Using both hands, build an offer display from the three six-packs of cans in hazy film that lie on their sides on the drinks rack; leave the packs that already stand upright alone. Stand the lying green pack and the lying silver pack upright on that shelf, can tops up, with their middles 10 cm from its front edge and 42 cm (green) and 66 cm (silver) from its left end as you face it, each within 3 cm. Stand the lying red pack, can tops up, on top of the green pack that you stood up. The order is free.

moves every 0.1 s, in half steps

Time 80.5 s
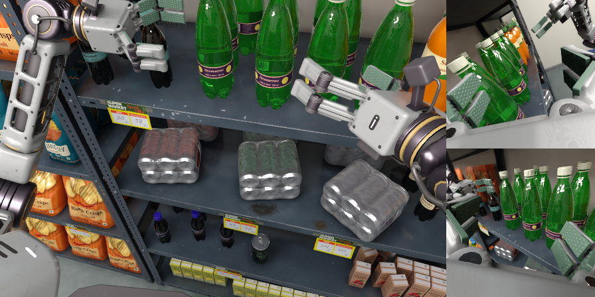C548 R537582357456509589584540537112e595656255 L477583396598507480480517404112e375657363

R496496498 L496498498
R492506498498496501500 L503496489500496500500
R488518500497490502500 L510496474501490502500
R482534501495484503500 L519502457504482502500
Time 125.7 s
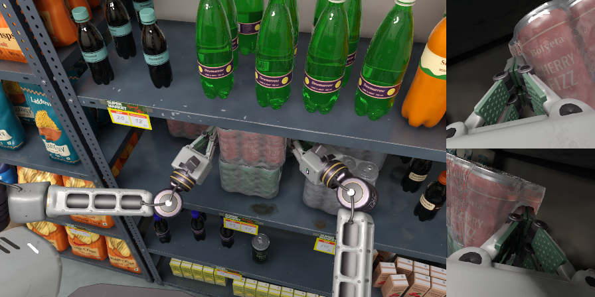C548 R534669415446500584584495554000e545711277 L488671424554468578584516448000e362660360

R463512500 L531504482
R462506501 L531498482
R463506503 L530502481
R462502506 L529504482
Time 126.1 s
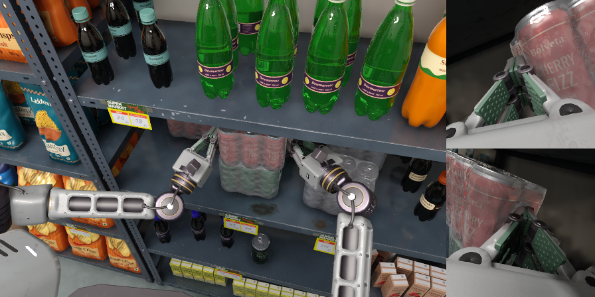C548 R534671414445499584584495555000e544712276 L488672424553467578584515448000e363661359

R462502506500498496500
hold
hold
R468502504 L524504486
R476502502 L518504487
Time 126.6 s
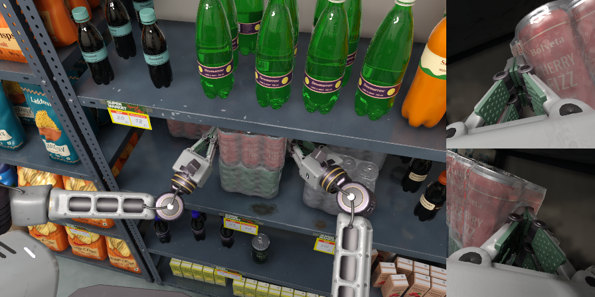C548 R534671414446499584584495554000e544712276 L488672424554467578584515448000e363661359

R491502500 L504504495
R506502494 L490504499e492490502
R513500479501502497500 L476502490
R514494460501504497500 L466494476501498502500
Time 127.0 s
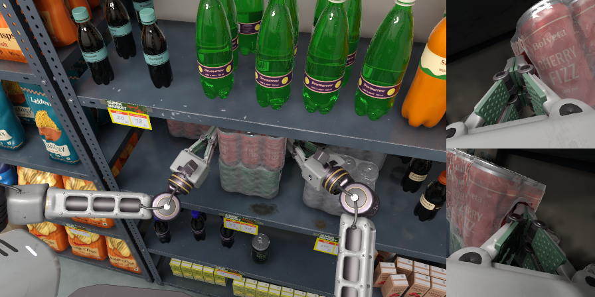C548 R536672413445500584583495555000e545712274 L486673423555468577583516447000e360660359

R500492438501506497500 L467494450
R489494424500508500510e476510429 L471496432500500500510
R484494419497506502509e473508428 L476496429496500500509
R483492422493500504529 L480496436492500502530
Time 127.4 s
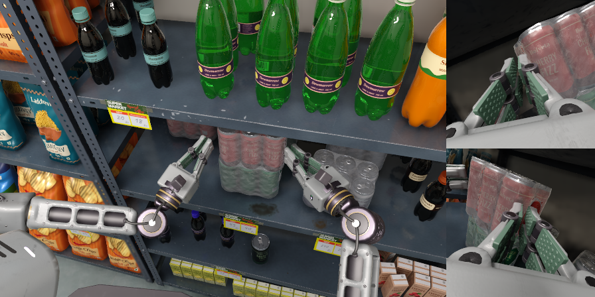C548 R535672397449501586586495551010e541713259 L480673410555470578583516447008e352660356

R487488429487492510500 L484500452484500504500
R490486434480486514540 L488500463477500504540
R491484436477480513533 L491498468475500505539
R491482436476478514539 L489498469473500506540e484480500
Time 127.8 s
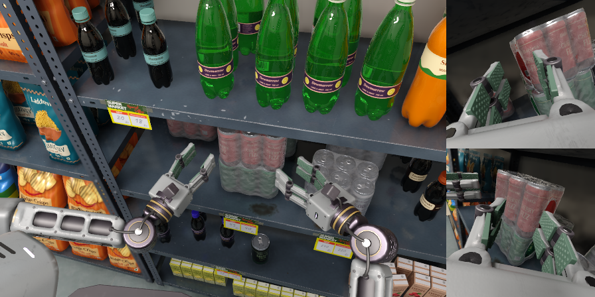C548 R533670382442508581581509558058e544711249 L477673401556484581583511445058e347659354

R491480436476480514500 L489500469472502507525
R491480436478480515538 L490500471473502506530
R493482439478480515500 L491498473475500505500
R493484447479482512515 L492498474477500504522
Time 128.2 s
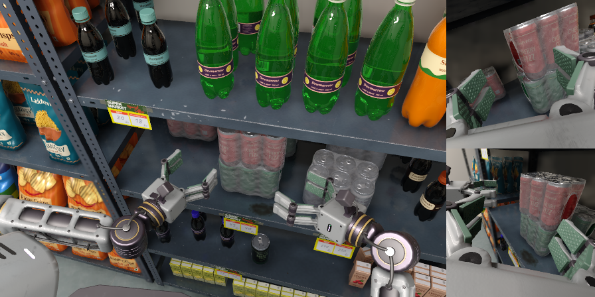C548 R531666369429514569570528565104e550707243 L475674394557504582582503443105e344655354

R494488462486486508500 L494498481483500503500
R498492476491492505500 L493498488489500501500
R498494488495496503500
L499496498498500501500
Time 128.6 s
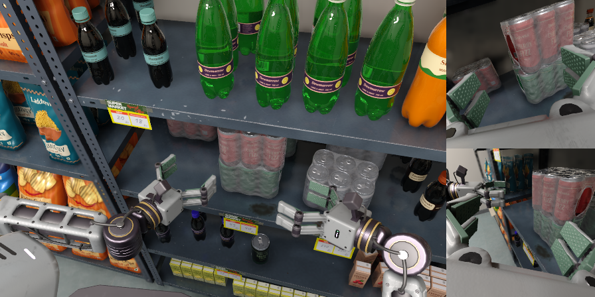C548 R531665363424516563564537567112e552705242 L474674392557512581582498443112e342653354

L499498498
hold
R499496498
hold
R497496499 L496496498
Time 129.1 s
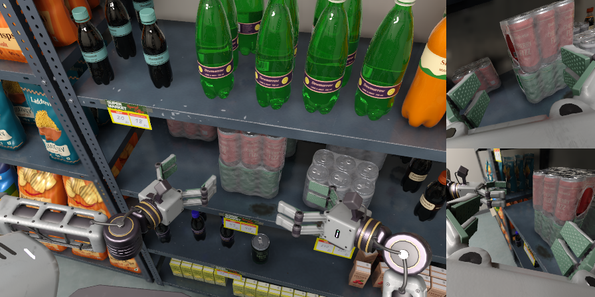C548 R531665363424516563564537567112e552705242 L474674392557513581582499443112e343653354

R495496498 L493496499
hold
hold
hold
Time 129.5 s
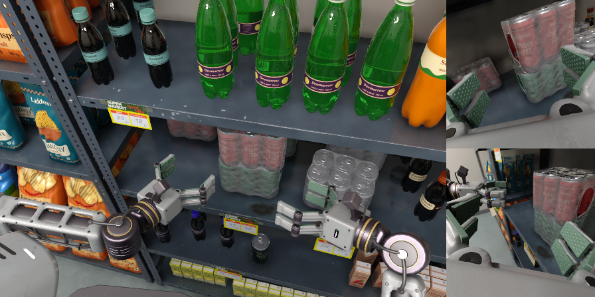C548 R530665363424516563564537567112e552705242 L474674392557513581582499443112e342653354

hold
hold
hold
hold
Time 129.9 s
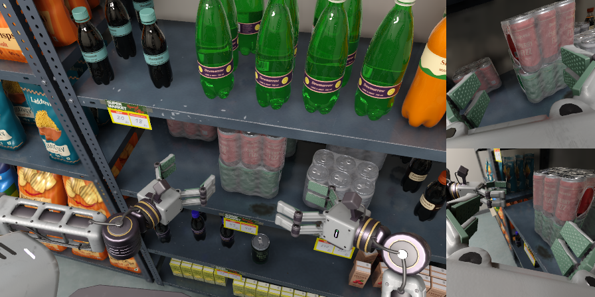C548 R530665363424516563564537567112e552705242 L474674392557513581582499443112e342653354

hold
hold
hold
hold
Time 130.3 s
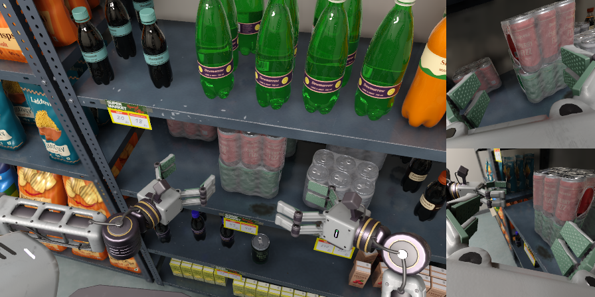C548 R530665363424516563564537567112e552705242 L474674392557513581582499443112e342653354

done
